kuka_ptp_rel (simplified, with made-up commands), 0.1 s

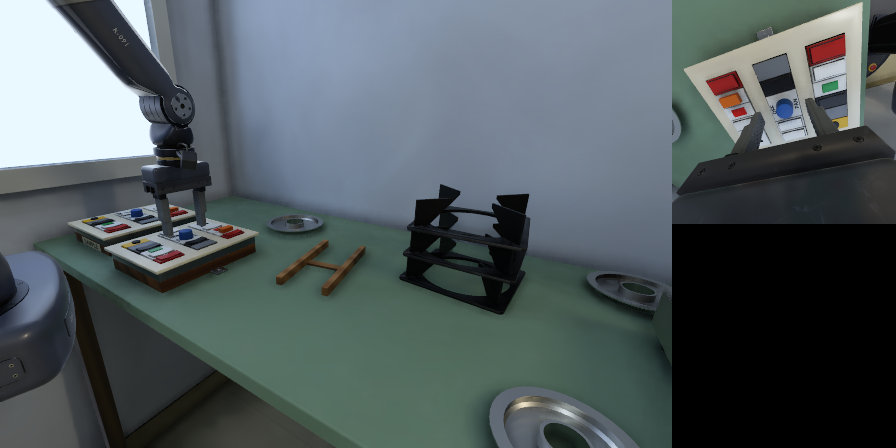R joints -22 28 112 1 40 96, 372 129 878, 0 0 -100, -96 -27 0, 61. Torso joints 490. Base. Camera 198 -523 1085, 63 71 -32, 75 -66 1

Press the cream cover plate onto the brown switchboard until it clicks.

PTP_REL {A1 -0.15, A2 -2.20, A3 -0.53, A4 -0.03, A5 2.73, A6 0.18}
GRIP(89.8)
